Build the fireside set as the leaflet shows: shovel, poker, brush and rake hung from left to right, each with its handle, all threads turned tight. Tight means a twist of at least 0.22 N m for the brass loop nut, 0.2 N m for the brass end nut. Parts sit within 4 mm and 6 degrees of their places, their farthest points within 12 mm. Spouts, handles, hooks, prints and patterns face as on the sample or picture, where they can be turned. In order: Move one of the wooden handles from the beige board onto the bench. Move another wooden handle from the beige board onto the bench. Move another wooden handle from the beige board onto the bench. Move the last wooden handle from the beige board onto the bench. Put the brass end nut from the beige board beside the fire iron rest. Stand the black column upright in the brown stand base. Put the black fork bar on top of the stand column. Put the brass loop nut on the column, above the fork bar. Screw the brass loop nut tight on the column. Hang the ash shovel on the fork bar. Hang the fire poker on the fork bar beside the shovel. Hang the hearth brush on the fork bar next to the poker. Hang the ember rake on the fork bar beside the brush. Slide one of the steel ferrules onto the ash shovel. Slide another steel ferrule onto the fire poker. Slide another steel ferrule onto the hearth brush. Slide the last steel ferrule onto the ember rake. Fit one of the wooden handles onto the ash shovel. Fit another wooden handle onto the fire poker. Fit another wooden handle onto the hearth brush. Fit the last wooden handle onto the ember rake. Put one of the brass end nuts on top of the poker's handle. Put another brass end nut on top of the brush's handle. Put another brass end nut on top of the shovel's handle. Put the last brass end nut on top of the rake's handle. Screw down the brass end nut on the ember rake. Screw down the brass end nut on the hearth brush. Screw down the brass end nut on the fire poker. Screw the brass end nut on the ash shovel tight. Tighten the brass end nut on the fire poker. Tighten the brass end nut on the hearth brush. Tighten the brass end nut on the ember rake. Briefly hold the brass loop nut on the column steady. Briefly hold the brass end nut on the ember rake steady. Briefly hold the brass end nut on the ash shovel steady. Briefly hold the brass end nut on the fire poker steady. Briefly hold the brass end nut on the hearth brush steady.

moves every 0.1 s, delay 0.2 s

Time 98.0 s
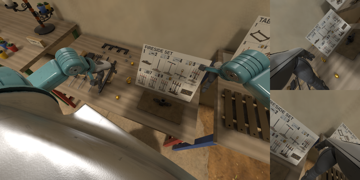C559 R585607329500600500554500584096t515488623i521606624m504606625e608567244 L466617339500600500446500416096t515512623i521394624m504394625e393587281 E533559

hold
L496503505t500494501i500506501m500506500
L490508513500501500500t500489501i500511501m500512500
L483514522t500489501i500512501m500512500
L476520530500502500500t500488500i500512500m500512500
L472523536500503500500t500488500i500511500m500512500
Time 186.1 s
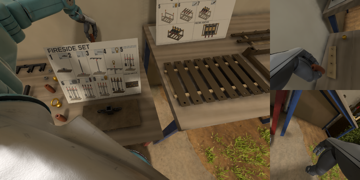C559 R585674173500600500554500584050t515514625i521580625m504579625e554562128 L435606409491598483457481412020t515471624i521435626m504435625e407544328 E533559

Le501512499
Le501513499
Le502513499
Le503513499
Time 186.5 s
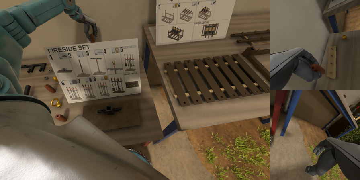C559 R585674173500600500554500584050t515514625i521580625m504579625e554562128 L435606409491598483457481412020t515471624i521435626m504435625e408549328 E533559

Le504513499
Le505514499
Le506515499
Le507516500
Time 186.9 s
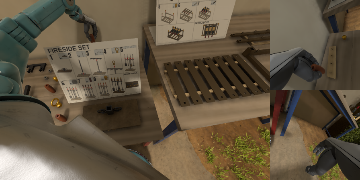C559 R585674173500600500554500584050t515514625i521580625m504579625e554562128 L435606409491598483457481412020t515471624i521435626m504435625e409554328 E533559

Lt503482494i499515495e508516500
Le510516500
Le512516500
Le513515501
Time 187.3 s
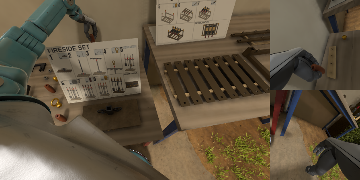C559 R585674173500600500554500584050t515514625i521580625m504579625e554562128 L435606409491598483457481412020t515471624i521435626m504435625e412561327 E533559

Le515515501
Le516514501
hold
hold
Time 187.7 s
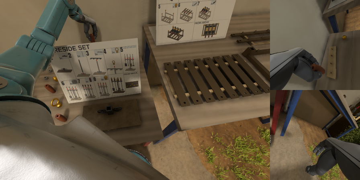C559 R585674173500600500554500584050t515514625i521580625m504579625e554562128 L435606409492598483457481412020t515471624i521435626m504435625e417567327 E533559

hold
L499499499
L490497496500501500500
L479494491501502499500
L466491485501503499500
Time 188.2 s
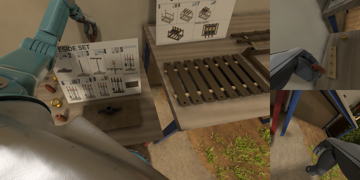C559 R585674173500600500554500584050t515514625i521580625m504579625e554562128 L435606409491598483457481412020t515471624i521435626m504435625e419569327 E533559

L458489481501504499500
L453488479502504499500e469498480
L451489478502504498500e472498479
L452494476501504499500
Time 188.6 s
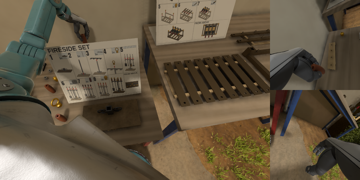C559 R585674173500600500554500584050t515514625i521580625m504579625e554562128 L422603403492599485453483413020t515471624i521435626m504435625e409569322 E533559

L454502473501504499500
L458512469501504499500
L462520467501504499500
L466526466501503500500
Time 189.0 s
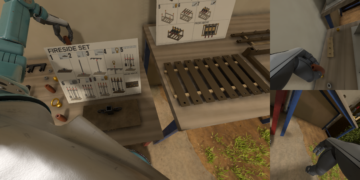C559 R585674173500600500554500584050t515514625i521580625m504579625e554562128 L402601393493599489448487416020t515471624i521435626m504435625e398569312 E533559

L471530467501502500500
L481535472500502500500
L490539480500502500500
L497538489
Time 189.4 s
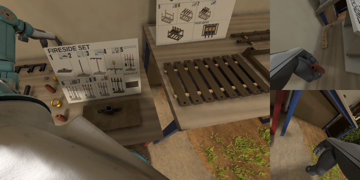C559 R585674173500600500554500584050t515514625i521580625m504579625e554562128 L388611379494599491444489418020t515471624i521435626m504435625e393578299 E533559

L499535496
L500529500500500500500
L500523500
L500512500
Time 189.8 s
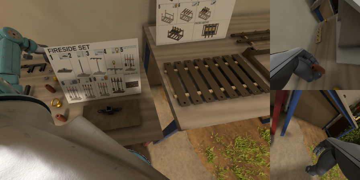C559 R585674173500600500554500584050t515514625i521580625m504579625e554562128 L385627373494599492442490419020t515471624i521435626m504435625e395584294 E533559

hold
hold
hold
L501506500
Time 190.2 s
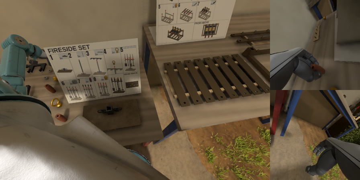C559 R585674173500600500554500584050t515514625i521580625m504579625e554562128 L385633373494599492442490419020t515471624i521435626m504435625e396586294 E533559

L501512500501500499500
L500512500
L500508500
hold
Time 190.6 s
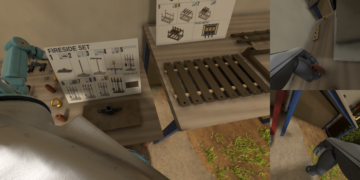C559 R585674173500600500554500584050t515514625i521580625m504579625e554562128 L385636373495600492442491419020t515471624i521435626m504435625e397586294 E533559

L500501501t503486497i499512497m500504499
Lt501495499i500504499m500501500
Lt500501500i500499500m500499500
Li500499500m500498500
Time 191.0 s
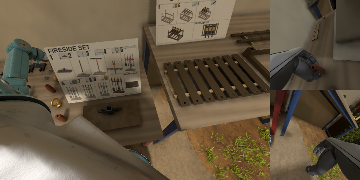C559 R585674173500600500554500584050t515514625i521580625m504579625e554562128 L385637374495600493442491419021t516471624i521435626m504435625e398587294 E533559

Lt500502500i500498500m500498500
Lt500502500i500498500m500497500
Lt500505500i500494500m500495500
Lt500508500i500492500m500493500
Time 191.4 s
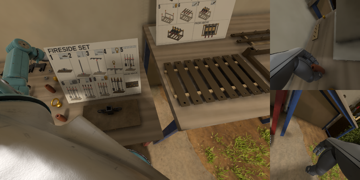C559 R585674173500600500554500584050t515514625i521580625m504579625e554562128 L385637374495600493442491419025t515474624i522433626m504433625e398587294 E533559

Lt500506500
Li499497499
hold
hold
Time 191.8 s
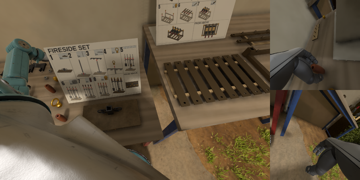C559 R585674173500600500554500584050t515514625i521580625m504579625e554562128 L385637374495600493442491419040t515480624i522425626m504426625e398587294 E533559

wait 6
L500490500
L500479500
L500469500
L501465500
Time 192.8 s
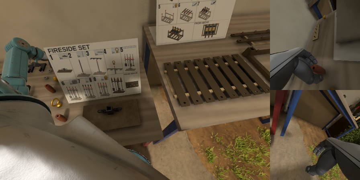C559 R585674173500600500554500584050t515514625i521580625m504579625e554562128 L385635374495600493442491419040t515481624i521425625m504426625e397586294 E533559

L505458504499497500500
L512455509497494500500
L519455514494491499500
L523457518493488499500
